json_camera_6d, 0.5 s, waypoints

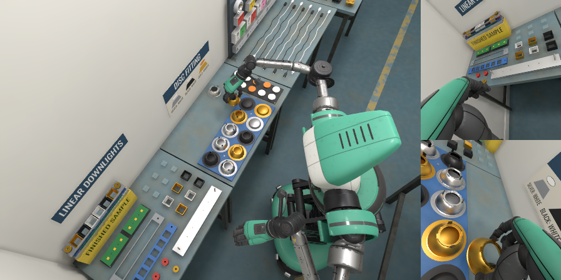R 118 -218 1545, 6 49 87, -88 43 -18, 40, tips 15 8 124, 16 82 125, 7 45 63, -10 42 56, -22 42 51. L 152 331 1047, 7 49 87, 100 -2 -7, 96, tips 15 12 123, 21 -106 124, 4 -106 125, -13 -107 122, -28 -104 102. Base. Camera 1318, -7 -49 -87
{"right": {"position": [0.118, -0.218, 1.545], "rotation": [0.463, 0.759, -0.458, -0.884, 0.433, -0.176], "gripper": 0.040, "thumb": [0.015, 0.008, 0.124], "index": [0.016, 0.082, 0.125], "middle": [0.007, 0.045, 0.063], "ring": [-0.010, 0.042, 0.056], "little": [-0.022, 0.042, 0.051]}, "left": {"position": [0.152, 0.331, 1.047], "rotation": [0.019, -0.870, 0.493, 0.997, -0.017, -0.069], "gripper": 0.096, "thumb": [0.015, 0.012, 0.123], "index": [0.021, -0.106, 0.124], "middle": [0.004, -0.106, 0.125], "ring": [-0.013, -0.107, 0.122], "little": [-0.028, -0.104, 0.102]}, "base": [0.000, 0.000, 0.000]}

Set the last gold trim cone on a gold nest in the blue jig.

{"right": {"position": [0.258, -0.192, 1.523], "rotation": [0.869, 0.397, -0.294, -0.489, 0.776, -0.399], "gripper": 0.026, "thumb": [0.016, 0.019, 0.124], "index": [0.016, 0.072, 0.125], "middle": [0.007, 0.045, 0.063], "ring": [-0.011, 0.042, 0.056], "little": [-0.021, 0.041, 0.051]}, "left": {"position": [0.152, 0.331, 1.046], "rotation": [0.019, -0.870, 0.493, 0.997, -0.017, -0.069], "gripper": 0.096, "thumb": [0.015, 0.012, 0.123], "index": [0.021, -0.106, 0.124], "middle": [0.004, -0.106, 0.125], "ring": [-0.013, -0.107, 0.122], "little": [-0.028, -0.104, 0.102]}, "base": [0.000, 0.000, 0.000]}
